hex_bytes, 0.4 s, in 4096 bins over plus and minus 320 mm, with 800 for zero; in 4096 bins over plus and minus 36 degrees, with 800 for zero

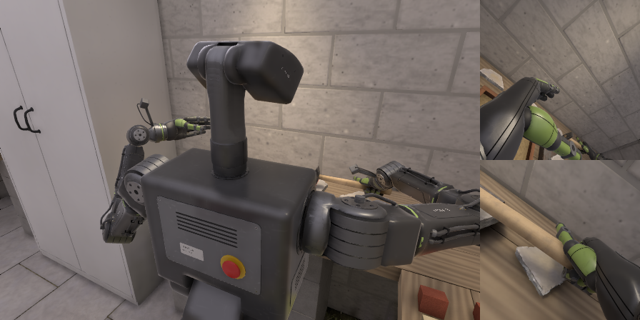R 452 571 897, -9 98 17, 35 -13 93, 0, tips 63 101 72, 22 34 63, 6 35 57, -11 33 56, -28 43 74. L -130 280 943, 99 1 -11, -11 -6 -99, 96, tips 15 12 123, 21 -106 124, 4 -106 125, -13 -107 122, -28 -104 102. Base. Camera 603, -1 41 91, 100 2 0

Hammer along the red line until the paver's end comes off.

99380C46A6EFDB68FAFFF8008008008008008008008008008008008008008008008008027FE8008008000008008008008008008008008008008008008008008008008007FF7FD
